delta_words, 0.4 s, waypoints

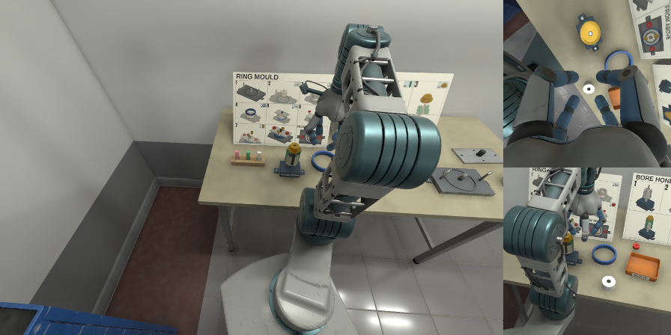R 225 424 475, 0 100 -1, 97 0 24, 49, tips 0 -33 157, 35 0 158, 0 35 158, -35 0 158. Camera 654, 0 77 64, 100 0 0

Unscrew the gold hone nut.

R left 48 down 12 away 34 cw 50 close 1t500501499i499500500m500499500r501500500
